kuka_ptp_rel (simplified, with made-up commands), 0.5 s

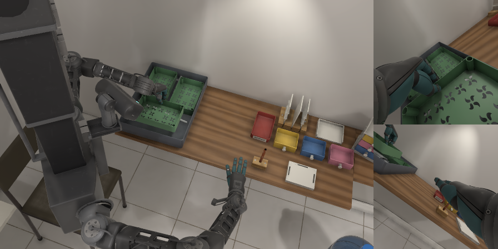R joints 115 44 -140 94 39 16 60, 630 -140 105, 29 37 -88, 51 72 47, 30, tips 56 104 74, 27 144 97, 4 153 102, -18 145 97. L joints 99 84 -100 128 52 -81 88, 484 387 130, 7 -5 -100, -78 -63 -2, 0, tips 16 -40 124, 21 -53 125, 5 -51 124, -12 -48 121. Torso joints 209. Base. Camera 64 -747 1500, 28 55 -79, 92 -38 6

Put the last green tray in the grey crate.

R: GRIP(29.4)
L: PTP_REL {A1 -2.87, A2 -0.46, A3 -1.36, A4 -0.36, A5 -2.80, A6 1.94, A7 2.38}
L: SET_thumb({thumb_x -0.2, thumb_y 0.1, thumb_z -0.9})
L: SET_middle({middle_x -1.0, middle_y -1.1, middle_z 1.0})
